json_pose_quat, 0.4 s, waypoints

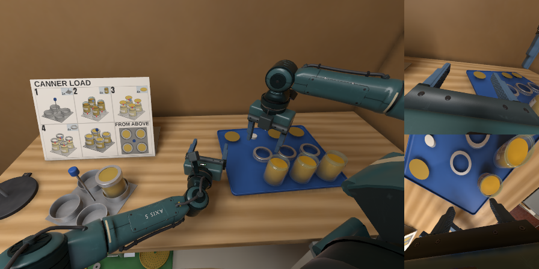R 391 -399 159, -1 0 -100, -90 -43 1, 80. L 493 -271 113, 76 -65 1, -65 -76 0, 94. Base. Head -27 40. Camera 105 -39 545, 68 -35 -65, -46 -89 0
{"right": {"position": [0.391, -0.399, 0.159], "rotation": [0.003, 0.845, -0.535, -0.003], "gripper": 0.080}, "left": {"position": [0.493, -0.271, 0.113], "rotation": [0.246, 0.660, -0.246, 0.666], "gripper": 0.094}, "base": [0.000, 0.000, 0.000], "head": [-0.478, 0.704]}

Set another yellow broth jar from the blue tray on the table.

{"right": {"position": [0.343, -0.443, 0.140], "rotation": [0.006, 0.908, -0.418, -0.002]}, "head": [-0.476, 0.704]}
